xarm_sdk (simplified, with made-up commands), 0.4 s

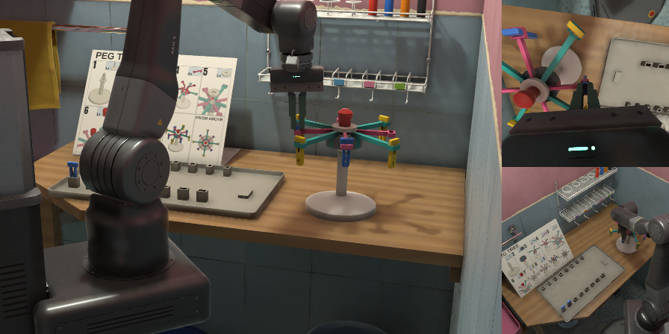R 493 150 196, 4 -3 -100, -86 50 -5, 7. Base. Camera -300 -1207 609, 43 85 -31, 90 -45 1
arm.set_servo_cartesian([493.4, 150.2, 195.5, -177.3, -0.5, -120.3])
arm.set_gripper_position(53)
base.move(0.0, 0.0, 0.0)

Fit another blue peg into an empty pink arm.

arm.set_servo_cartesian([493.4, 150.0, 195.8, -177.3, -0.4, -120.3])
arm.set_gripper_position(184)
base.move(0.1, -0.1, 0.0)
